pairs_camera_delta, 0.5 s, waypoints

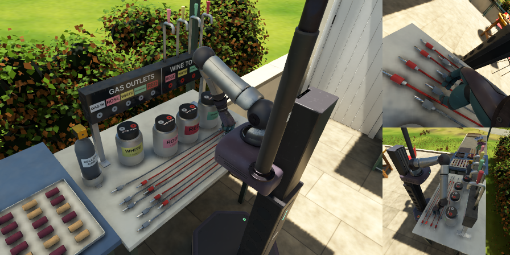R 206 10 1529, -15 66 74, 68 61 -40, 20, tips 15 30 124, 24 65 125, 6 65 125, -10 41 66, -22 39 60. Base. Camera 993, 5 -78 -62

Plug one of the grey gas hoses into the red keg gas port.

position x=+0 y=+8 z=+7 rotation rx=-0.1 ry=+1.0 rz=+0.7 grip=-1 thumb thumb_x=+0 thumb_y=+0 thumb_z=+0 index index_x=+0 index_y=+0 index_z=+0 middle middle_x=+0 middle_y=+0 middle_z=+0 ring ring_x=+0 ring_y=+0 ring_z=+0 little little_x=+0 little_y=+1 little_z=+0 | base forward=+0 left=+0 turn_left=+0.0
